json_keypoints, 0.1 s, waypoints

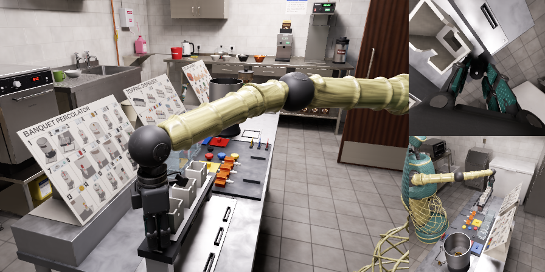R 858 343 148, 0 0 -100, -50 86 0, 35. Base. Camera 642 829 614, 19 -91 -38, -98 -21 0
{"arm": {"points": [858.4, 343.7, 268.0, 871.8, 319.5, 148.1, 844.1, 367.0, 148.0]}, "base": [0.0, 0.0, 0.000]}

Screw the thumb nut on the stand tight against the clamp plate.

{"arm": {"points": [858.8, 343.2, 268.6, 867.2, 327.2, 148.6, 849.5, 358.6, 148.6]}}
